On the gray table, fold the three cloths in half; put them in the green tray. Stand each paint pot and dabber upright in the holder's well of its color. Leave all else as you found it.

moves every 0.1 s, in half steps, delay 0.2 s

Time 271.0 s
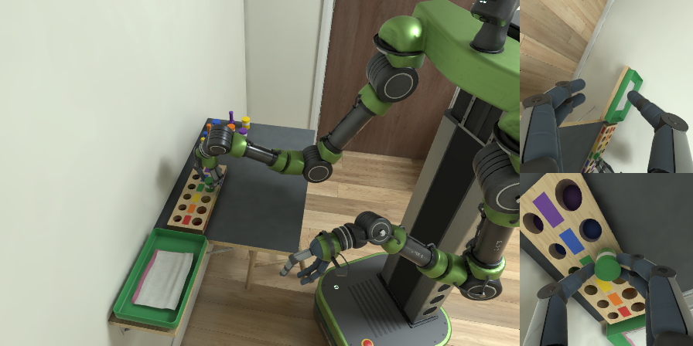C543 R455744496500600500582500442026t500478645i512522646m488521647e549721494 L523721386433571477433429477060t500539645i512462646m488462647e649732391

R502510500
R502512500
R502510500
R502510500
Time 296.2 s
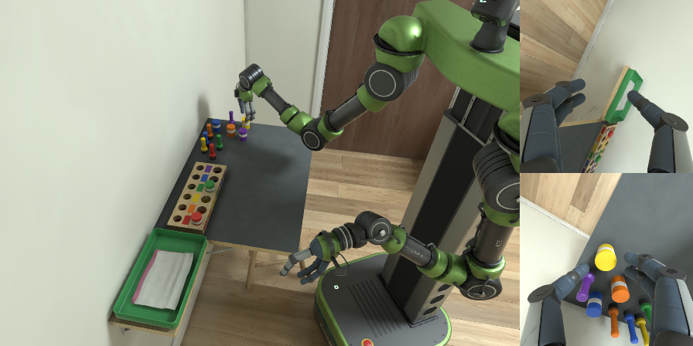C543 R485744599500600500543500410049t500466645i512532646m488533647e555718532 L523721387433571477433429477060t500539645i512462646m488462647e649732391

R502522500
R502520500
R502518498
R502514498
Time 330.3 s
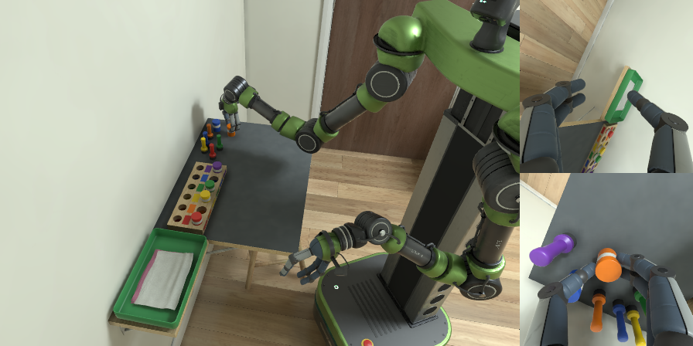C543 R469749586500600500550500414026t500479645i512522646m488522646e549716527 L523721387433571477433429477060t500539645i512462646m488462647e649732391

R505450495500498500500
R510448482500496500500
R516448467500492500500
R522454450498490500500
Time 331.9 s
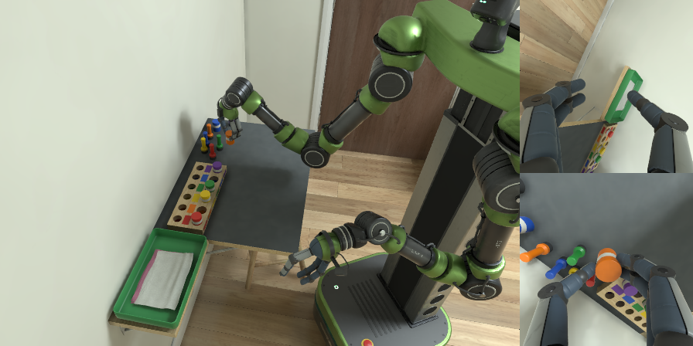C543 R471731548500600501568501427026t500479645i512522646m488522646e552722512 L523721387433571477433429477060t500539645i512462646m488462647e649732391

R476498398500484500500
R476498398500484500500
R476498398500484500500
R476498398500486502500
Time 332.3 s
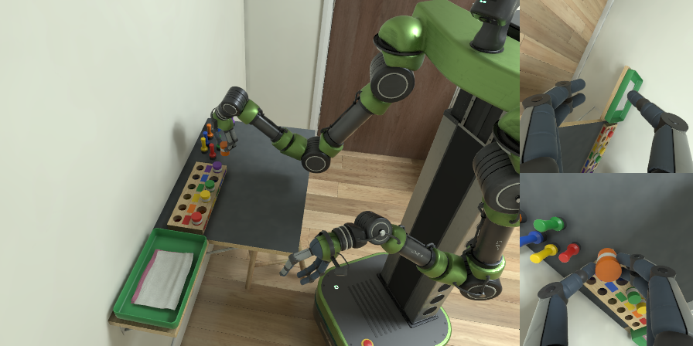C543 R466731529500600501576500435026t500479645i512522646m488522646e551722505 L523721387433571477433429477060t500539645i512462646m488462647e649732391

R476498398500486502500
R476498400500484500500
R477496402498484500500
R479496405498484500500
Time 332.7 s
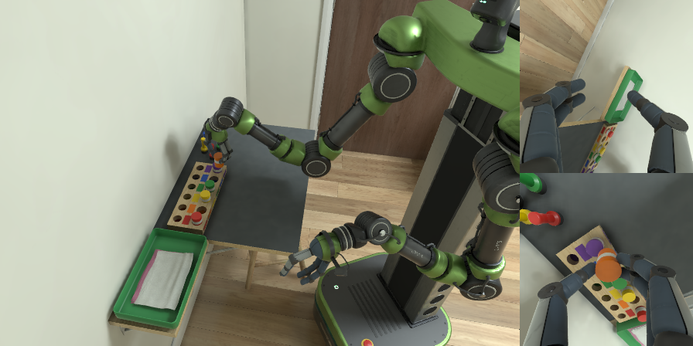C543 R461732512500600501581501441026t500479645i512522646m488522646e549721499 L523721387433571477433429477060t500539645i512462646m488462647e649732391

R480498409498486500500t500509497i500491497m500490497
R481498414500486502500
R479498419500486502500
R480498424500484502500
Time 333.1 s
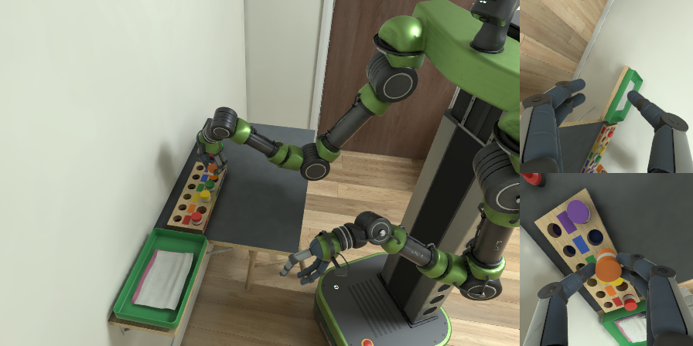C543 R458731499500600500585500448026t500479645i512522646m488522646e547720495 L523721386433571477433429477060t500539645i512462646m488462647e649732391

R482498428500484500500
R483500432500486500500
R484500437500488500500
R485504441498490500500
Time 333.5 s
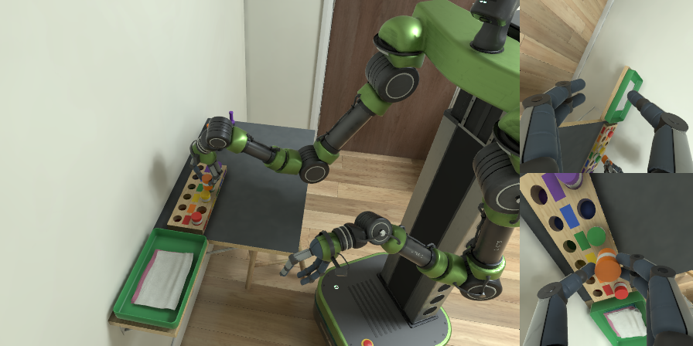C543 R454732486500600501589500455026t500478645i512522646m488522646e544718490 L523721386433571477433429477060t500539645i512462646m488462647e649732391

R488508446498492500500
R488514454500492502500
R490520463500492502500
R495528476
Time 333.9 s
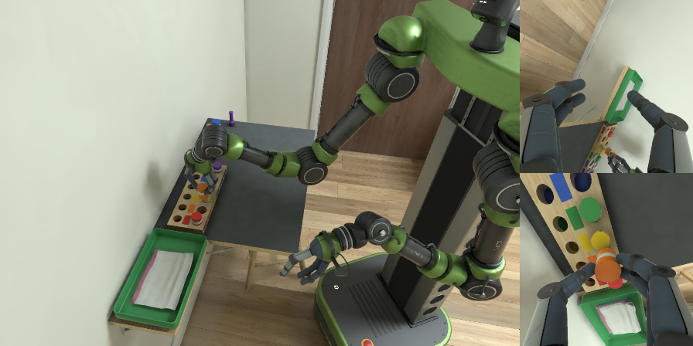C543 R451732476501600500592500461026t500478645i512522646m488522646e542716486 L523721386433571477433429477060t500539645i512462646m488462647e649732391

R498532489
R501532496
R502530500
R502524500
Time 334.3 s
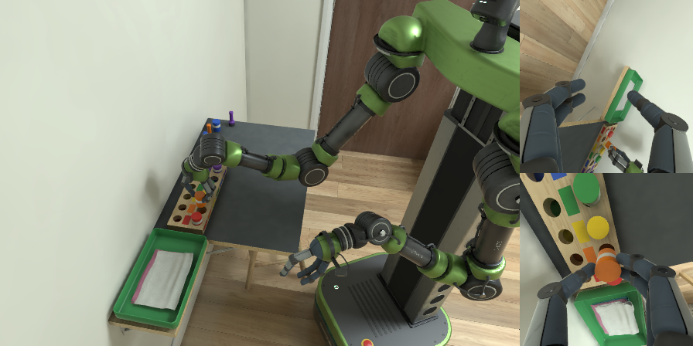C543 R450737471500600500593500464026t500478645i512522646m488522646e543716485 L523721386433571477433429477060t500539645i512462646m488462647e649732391

R502520500
R502514500
hold
hold
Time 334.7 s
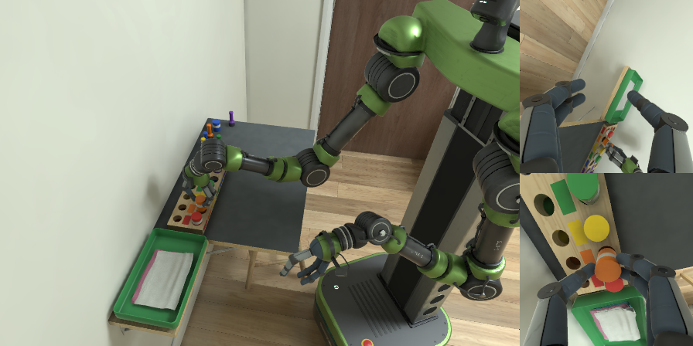C543 R450742471500600500593500464026t500478645i512522646m488522646e544717485 L523721386433571477433429477060t500539645i512462646m488462647e649732391

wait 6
R500498502
hold
R500500502
hold
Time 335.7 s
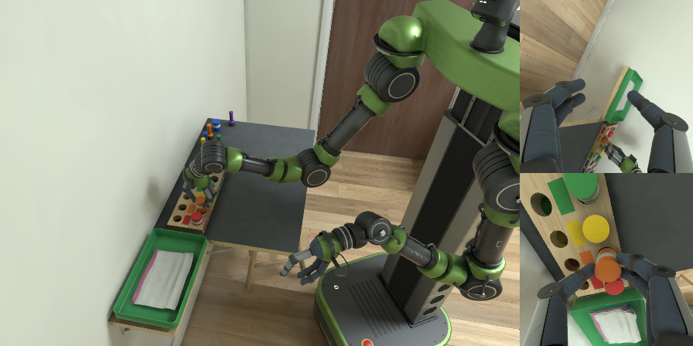C543 R450742471500600500593500464026t500478645i512522646m488522646e544717485 L523721386433571477433429477060t500539645i512462646m488462647e649732391

R502502500
R502502500
R502504500
R502504500
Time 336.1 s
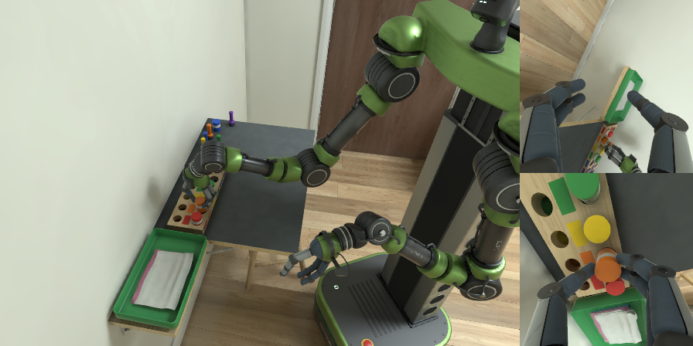C543 R450743471500600500593500464026t500478645i512522646m488522646e544717485 L523721386433571477433429477060t500539645i512462646m488462647e649732391

R502506500
R502508500
R502510500
R502512500
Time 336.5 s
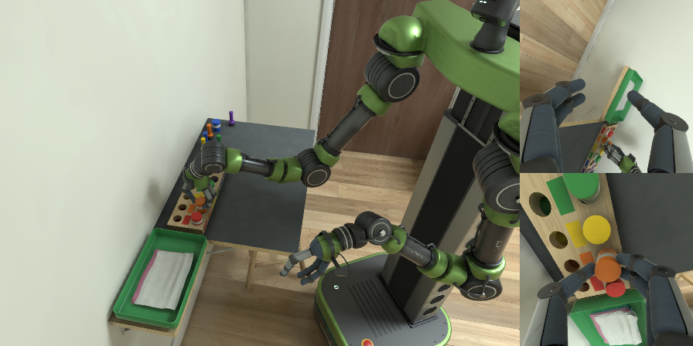C543 R450744471500600500593500464026t500478645i512521646m488522646e545718485 L523721386433571477433429477060t500539645i512462646m488462647e649732391

R502512500
R502512500
R502510500
R502508500
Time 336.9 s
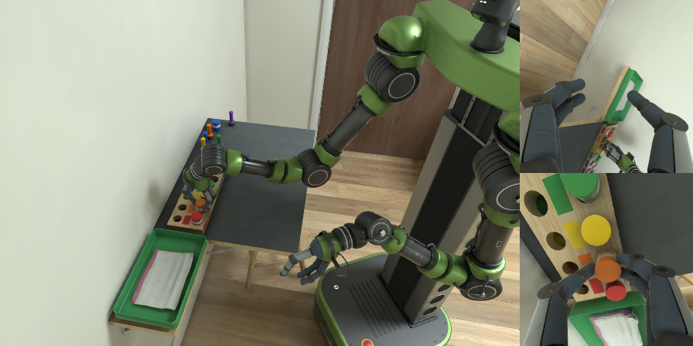C543 R450746471500600500593500464026t500478645i512521646m488522646e545718486 L523721386433571477433429477060t500539645i512462646m488462647e649732391

R502506500
hold
hold
hold
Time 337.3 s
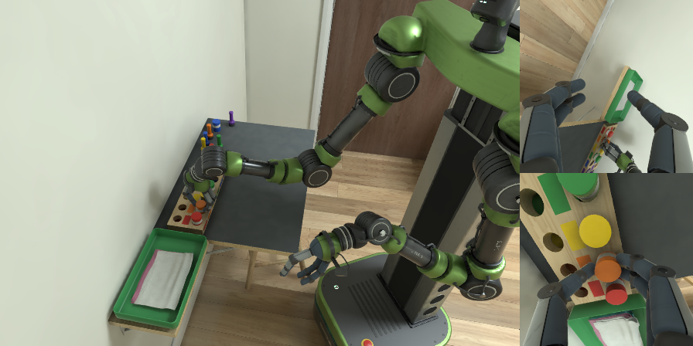C543 R450748471500600500593500464026t500478645i512521646m488522646e546718486 L523721386433571477433429477060t500539645i512462646m488462647e649732391

Rt500507498i500493498m500493498
Rt500502499i500498499m500498499
Rt500499500i500501500m500501500
Rt500498500i500502500m500502500
Rt500497500i500503500m500503500
